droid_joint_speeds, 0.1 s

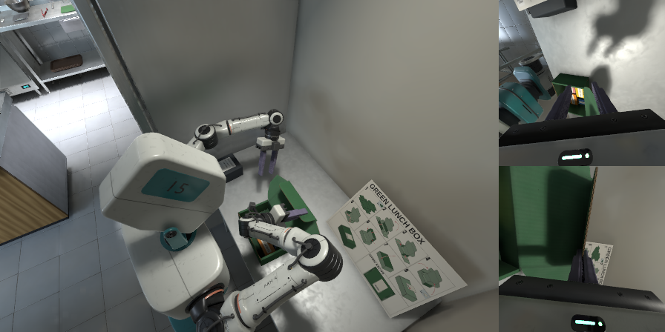R joints 120 11 -123 130 44 -95 45, 501 -88 204, 91 -15 -40, 39 -7 92, 2. L joints 96 25 -93 47 121 -108 -65, 520 181 172, -40 -30 -87, 92 -10 -39, 50. Torso joints 401. Base. Camera 106 -349 1066, 32 53 -78, 82 -57 -4

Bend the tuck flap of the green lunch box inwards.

[0.20, 0.12, 0.48, 0.20, 0.61, -0.06, -0.17, 1.00, 0.00, 0.00, 0.00, 0.00, 0.00, 0.00, 0.00, 0.61, 0.000, 0.000, 0.000, 0.00]
